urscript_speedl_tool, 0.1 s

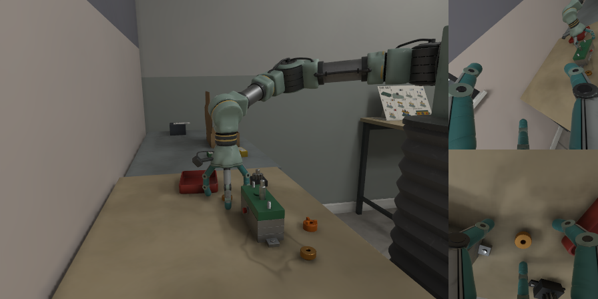R 2 318 786, 0 100 0, -3 0 100, 108, tips 0 -62 147, 54 31 146, -53 31 147. L 272 12 213, -89 11 44, 46 21 86, 142, tips 0 82 147, 71 -41 147, -71 -41 147. Base. Camera 337, 0 23 97, 100 2 0

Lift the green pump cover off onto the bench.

speedl(in_tool([-0.002, 0.002, -0.128, 0.00, 0.00, 0.00]), a=5) # right
rq_move(62) # right
set_thumb([0.000, 0.000, 0.000]) # right
set_index([0.000, 0.000, 0.000]) # right
set_middle([0.000, 0.000, 0.000]) # right
speedl(in_tool([0.000, 0.000, 0.000, 0.00, 0.00, 0.00]), a=5) # left
rq_move(0) # left
set_thumb([0.000, 0.000, 0.000]) # left
set_index([0.000, 0.000, 0.000]) # left
set_middle([0.000, 0.000, 0.000]) # left
set_base([0.000, 0.000, 0.00])
